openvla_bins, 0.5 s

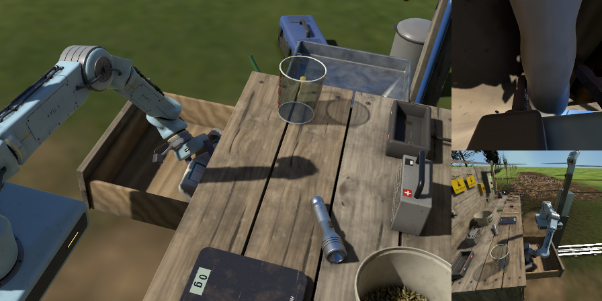R -74 62 1491, 50 87 -4, 66 -40 -63, 72. Base. Camera 1756, 4 -75 -66

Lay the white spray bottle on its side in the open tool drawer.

90 104 122 135 113 143 255 128 128 128
